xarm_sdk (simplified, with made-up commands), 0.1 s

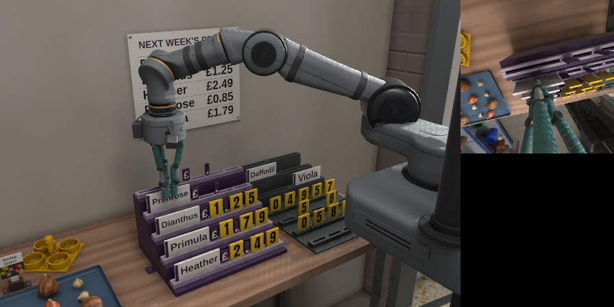R 525 378 172, 0 0 -100, 50 -86 0, 11. Base. Camera -351 717 623, 80 -48 -36, -52 -86 -2
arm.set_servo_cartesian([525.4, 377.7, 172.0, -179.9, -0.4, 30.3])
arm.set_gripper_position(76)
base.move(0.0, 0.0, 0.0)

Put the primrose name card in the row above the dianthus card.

arm.set_servo_cartesian([525.1, 376.7, 167.0, -179.9, -0.2, 30.3])
arm.set_gripper_position(177)
base.move(0.0, -0.1, 0.0)
